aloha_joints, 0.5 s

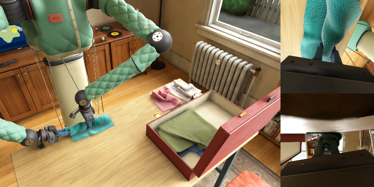R joints 79 52 -147 110 38 32 173, 449 -197 29, 1 93 -37, -98 -7 -20, 18. L joints 79 12 -128 113 61 -59 22, 450 -76 19, 0 0 -100, -100 0 0, 23. Torso joints 844. Base. Camera 1314 -293 939, -64 44 -63, 56 83 1
[1.379, 0.215, -2.227, 1.973, 1.071, -1.029, 0.387, 0.21, 1.385, 0.913, -2.559, 1.923, 0.655, 0.557, 3.016, 0.16, 0.844, 0.000, 0.000, 0.000]

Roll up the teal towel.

[1.378, 0.215, -2.227, 1.973, 1.072, -1.028, 0.385, 0.20, 1.391, 0.915, -2.566, 1.924, 0.649, 0.559, 3.017, 0.16, 0.844, 0.000, 0.000, 0.000]
